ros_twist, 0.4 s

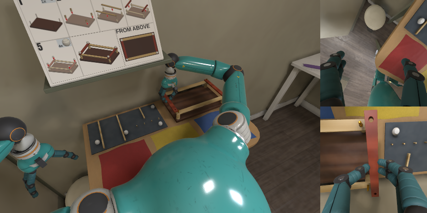R 496 -260 109, 1 8 -100, 16 98 8, 16, tips 0 -17 145, 12 17 146, -12 17 147. L 332 330 184, 0 -1 -100, 34 -94 1, 126, tips 0 75 145, 12 -74 147, -12 -74 147. Base. Camera -74 147 719, 61 -38 -69, -55 -84 -3

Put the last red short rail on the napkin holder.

right_twist: {linear: {x: -0.005, y: -0.042, z: -0.003}, angular: {x: -0.13, y: 0.01, z: 0.00}}
right_gripper: {position: 0.002}
right_thumb: {thumb_x: 0.000, thumb_y: 0.000, thumb_z: 0.000}
right_index: {index_x: 0.000, index_y: 0.000, index_z: 0.000}
right_middle: {middle_x: 0.000, middle_y: 0.000, middle_z: 0.000}
left_twist: {linear: {x: 0.000, y: 0.000, z: 0.000}, angular: {x: 0.00, y: 0.00, z: 0.00}}
left_gripper: {position: 0.126}
left_thumb: {thumb_x: 0.000, thumb_y: 0.000, thumb_z: 0.000}
left_index: {index_x: 0.000, index_y: 0.000, index_z: 0.000}
left_middle: {middle_x: 0.000, middle_y: 0.000, middle_z: 0.000}
cmd_vel: {linear: {x: 0.000, y: 0.000}, angular: {z: 0.000}}
